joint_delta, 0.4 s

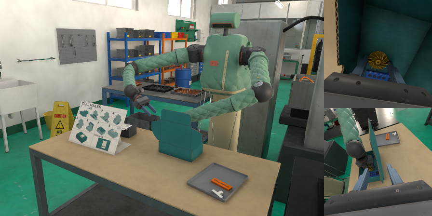R joints 65 59 -79 100 128 -51 -70, 765 -230 267, 1 83 -56, 100 -4 -4, 50. L joints 75 19 -112 95 71 -66 171, 667 -60 20, 0 1 -100, 100 -5 0, 54. Torso joints 854. Base. Camera 2020 574 745, -83 -48 -29, -51 86 2

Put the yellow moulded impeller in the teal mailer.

L499499500499501500499515 B500500500
